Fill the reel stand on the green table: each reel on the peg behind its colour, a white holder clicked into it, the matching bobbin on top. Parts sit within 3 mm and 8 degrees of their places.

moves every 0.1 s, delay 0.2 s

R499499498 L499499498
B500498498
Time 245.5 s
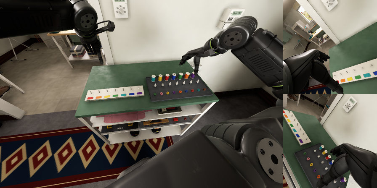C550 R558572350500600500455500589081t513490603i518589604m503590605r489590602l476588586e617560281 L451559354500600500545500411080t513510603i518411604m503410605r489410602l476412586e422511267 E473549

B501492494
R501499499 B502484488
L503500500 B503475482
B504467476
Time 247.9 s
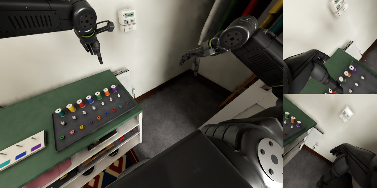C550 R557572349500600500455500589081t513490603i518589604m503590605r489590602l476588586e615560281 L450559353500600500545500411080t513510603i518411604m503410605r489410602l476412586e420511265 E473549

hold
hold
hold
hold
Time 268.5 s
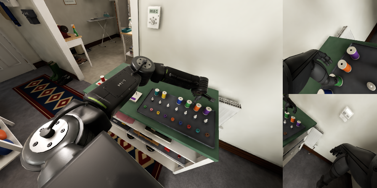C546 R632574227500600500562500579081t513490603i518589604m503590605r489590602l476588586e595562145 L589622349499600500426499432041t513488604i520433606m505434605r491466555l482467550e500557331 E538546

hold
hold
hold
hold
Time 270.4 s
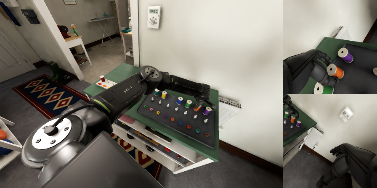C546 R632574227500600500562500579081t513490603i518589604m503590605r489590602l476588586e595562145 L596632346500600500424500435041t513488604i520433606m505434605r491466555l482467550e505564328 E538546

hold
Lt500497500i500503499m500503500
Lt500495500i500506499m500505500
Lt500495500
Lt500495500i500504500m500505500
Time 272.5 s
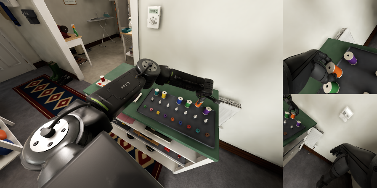C546 R632573227500600500562500579081t513490603i518589604m503590605r489590602l476588586e595562145 L593621347500600500428500431023t512479604i520442605m505444605r492467550l482467545e503558330 E538546

L434496527500492500500r500499498l500499498e446490522
L433499527499492501500
L434500526499492501500
L434500526499492501500
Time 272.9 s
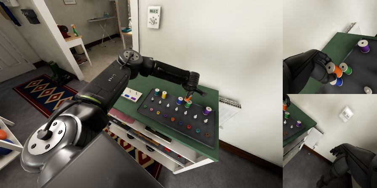C546 R632573227500600500562500579081t513490603i518589604m503590605r489590602l476588586e595562144 L574616355501600501435501424023t512479604i520442605m505444605r492466548l482465543e487552338 E538546

L434501526500492501500r500499500e445497507
L433501527500492501500e444498503
L433501527500492501500e444497499
L433501527499492500500e445501496
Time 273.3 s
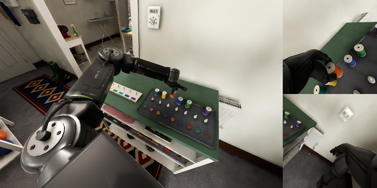C546 R632574227500600500562500579081t513490603i518589604m503590605r489590602l476588586e595562144 L552617364501600501442501419023t512479604i520442605m505444605r492465547l482465543e467551342 E538546

L434500526499492500500t503484496i498509498r500499499e446502493
L434500526499492501500e448502490
L434500526500492501500e452504488
L434500526500492501500e453505485
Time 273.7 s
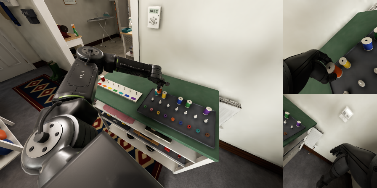C546 R633573227500600500562500579081t513490603i518589604m503590605r489590602l476588586e595562144 L529617374501600500450501413023t513479604i520442605m505444605r492464547l482465543e448550341 E538546

L435500526500492500500e455506483
L435500526500492500500e459507482
L435500526500492500500e461507480
L435499526500492501500e465507480
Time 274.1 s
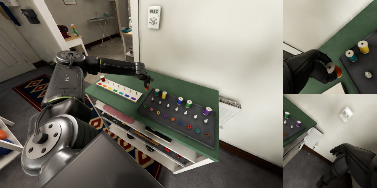C546 R633574227500600500562500579081t513490603i518589604m503590605r489590602l476588586e596562144 L507617383501600500458500409023t514479604i519442605m505444605r492464547l482465543e431552336 E538546

L435500526500492501500e468507480
L436500526500492501500e473506481
L435500525500492500500t500484495i499510497m500507498
L435499525500492500500
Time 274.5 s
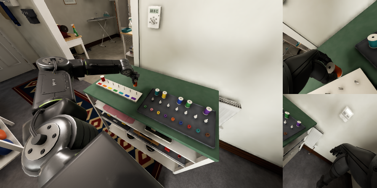C546 R633573227500600500562500579081t513490603i518589604m503590605r489590602l476588586e596562145 L488617392500600500466500406023t514479604i519442605m505444605r492464547l482465543e418554330 E538546

L435499525501492500500
L436499526501492501500
L436500526501492501500
L436500526500492501500
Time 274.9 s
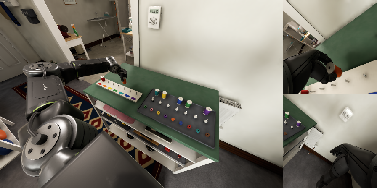C546 R633573227500600500562500579081t513490603i518589604m503590605r489590602l476588586e596562145 L463617402501600500476500403023t512479604i520443605m505444605r492464547l482465543e410557324 E538546

L436500525500492500500
L438502524500492500500
L444504522501493500500
L456509518501494501500
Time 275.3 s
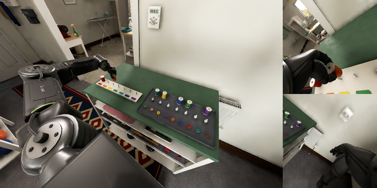C546 R633573227500600500562500579081t513490603i518589604m503590605r489590602l476588586e596562145 L441617411501600499485499401023t512479604i520443605m505444605r492464547l482465543e407558321 E538546

L471512512501496501500
L485510506
L494505502
hold
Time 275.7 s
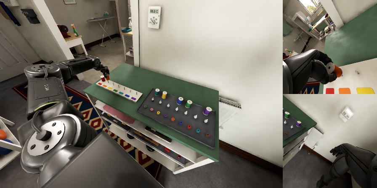C546 R633573227500600500562500579081t513490603i518589604m503590605r489590602l476588586e596562144 L426621417501600500492500400023t512479604i520443605m505444605r492464547l482465543e409558323 E538546

hold
hold
Lt503484496
hold
L502499498
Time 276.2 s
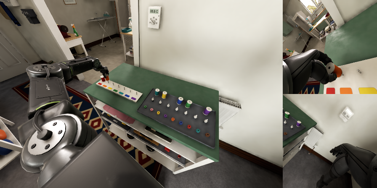C546 R633573227500600500562500579081t513490603i518589604m503590605r489590602l476588586e596562145 L426622418500600500492500400023t512479604i520443605m505444605r492464547l482465543e410558324 E538546

hold
hold
hold
L499501498
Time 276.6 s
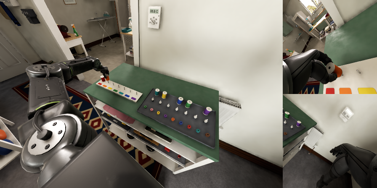C546 R633573227500600500562500579081t513490603i518589604m503590605r489590602l476588586e596562145 L426622418500600500492500400023t513479604i520443605m505445605r492464547l482465543e410558324 E538546

L499504498
L499506498
L500508499
L500510499
L500513499
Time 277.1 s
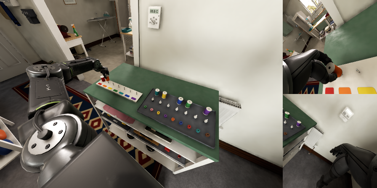C546 R633573227500600500562500579081t513490603i518589604m503590605r489590602l476588586e596562145 L426623417500600500492500400023t513479604i520443605m505445605r492464547l482465543e410559324 E538546

L499515499
L500514499
L500511499
L501507499
